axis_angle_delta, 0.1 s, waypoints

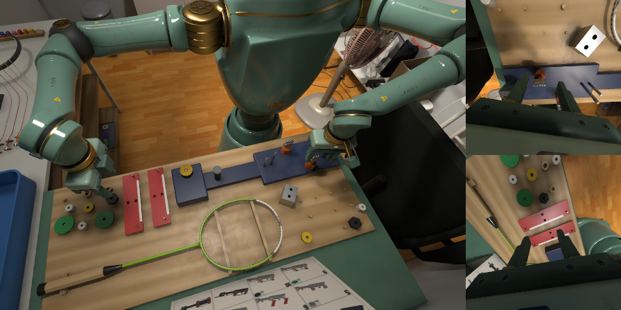R 363 -565 193, 0 0 -100, -98 19 0, 53. L 419 27 131, 0 1 -100, -29 -96 0, 56. Base. Camera 658 -339 733, -46 16 -87, 28 96 3

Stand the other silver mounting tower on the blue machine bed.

right position: 0.0 0.1 0.0; rotation: 0.98 -0.16 -0.14 0.5
left position: 3.0 -4.8 -0.6; rotation: -0.04 -0.03 -1.00 9.0
base: 0.0 0.0 0.0
